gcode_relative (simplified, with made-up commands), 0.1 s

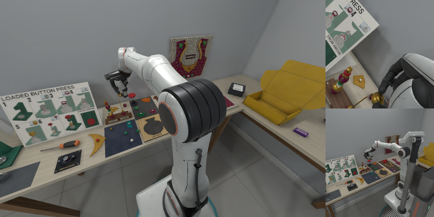R 668 92 188, 4 1 -100, 93 36 4, 12, tips 24 42 155, 25 87 157, 9 64 88, -15 62 79, -32 59 72. Base. Camera 16 118 595, 67 -34 -66, -45 -89 0

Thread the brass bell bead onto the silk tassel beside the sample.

G91 G1 X-2.1 Y6.9 Z-3.1 A0.0 B0.0 C0.0 S0.0
